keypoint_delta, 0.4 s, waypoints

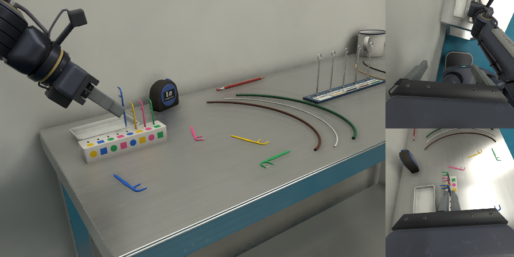R -153 210 614, 60 71 36, 52 0 -86, 5. L -461 -87 538, 13 99 11, 65 0 -76, 110. Camera 1089, -2 39 92, 100 6 0

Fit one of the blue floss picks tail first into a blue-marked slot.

R500505500503499497497499506 L500500500500500500500500500
